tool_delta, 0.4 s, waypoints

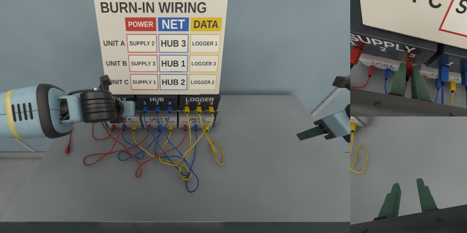R 384 348 246, -10 95 29, 94 -1 34, 30. L -184 399 394, 0 73 68, 100 0 0, 11. Base. Head 0 48. Camera 548, 0 74 67, 100 0 0

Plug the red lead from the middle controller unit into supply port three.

R501501501500500500500 L510500510500501500489 B500500500 E497499
